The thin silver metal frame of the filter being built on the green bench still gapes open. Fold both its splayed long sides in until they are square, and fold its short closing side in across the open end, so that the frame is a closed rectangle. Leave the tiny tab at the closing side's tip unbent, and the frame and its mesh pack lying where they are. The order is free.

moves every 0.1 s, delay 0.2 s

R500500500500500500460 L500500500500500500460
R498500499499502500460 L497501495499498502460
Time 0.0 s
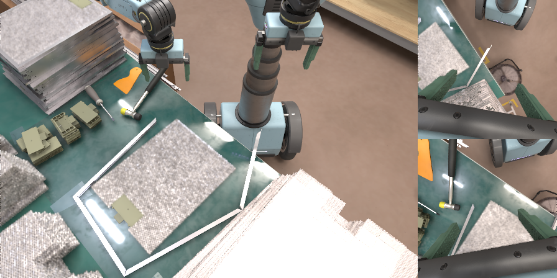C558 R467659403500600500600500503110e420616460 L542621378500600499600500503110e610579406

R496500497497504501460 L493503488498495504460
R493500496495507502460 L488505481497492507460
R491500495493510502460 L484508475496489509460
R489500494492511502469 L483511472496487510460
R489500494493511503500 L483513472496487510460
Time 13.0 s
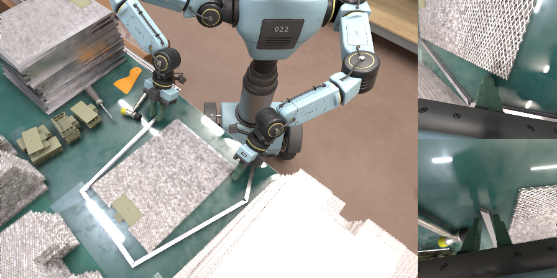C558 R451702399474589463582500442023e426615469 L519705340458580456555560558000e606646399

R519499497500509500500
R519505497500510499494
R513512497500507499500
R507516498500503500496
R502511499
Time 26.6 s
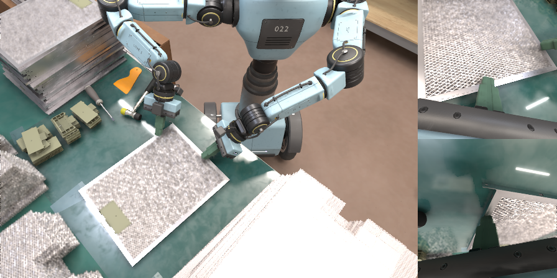C558 R456703381481583447594500467000e419640465 L495703359432571480472500596000e596644401

R500495501 L500496500501501498500
R500483501 L502485501498504496500
R502471502500500500540 L507473504495507494540
R505461504500500500540 L515465507494508492540
R506457506500500499540e507469509 L521462508494508492540
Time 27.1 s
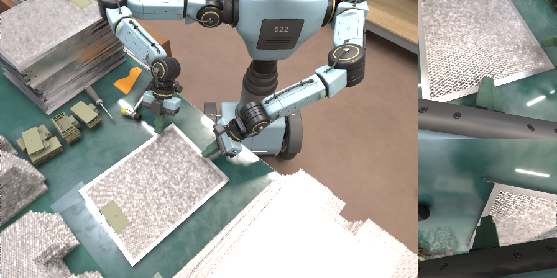C558 R456695382482584448594500467013e420635466 L497695360436575481478506597006e597639401

R507458508500500500540e507471510 L524462510494508493540e520465503
R508463508500500500540 L523466511495508493540e519468505
R507472506500500500540 L518474509496506494540
R504482504500500500540 L513484506498504496540
R502491502500500500532 L507492503499502498539
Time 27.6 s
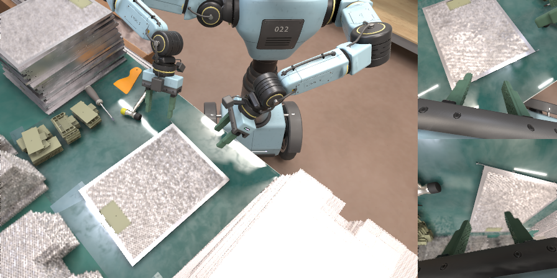C558 R460676385482584448594500467078e423622471 L508678364443580481492517598071e606623403

hold
hold
hold
hold
hold
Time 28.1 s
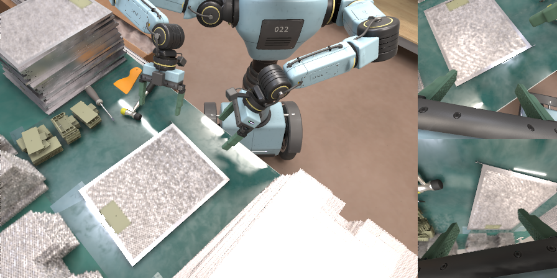C558 R460674386482584448594500467110e423621472 L509676365444581481494518598110e608621403

hold
hold
hold
hold
hold
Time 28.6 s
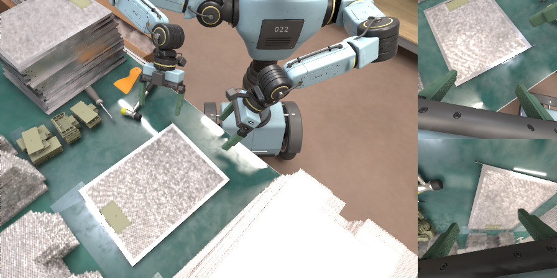C558 R460674386482584448594500467110e423621472 L509676365444581482494518598110e608621403

hold
hold
hold
hold
hold
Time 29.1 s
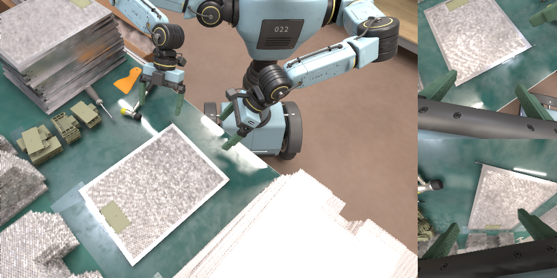C558 R460674386482584448594500467110e423621472 L509676365444581482494518598110e608621403

done
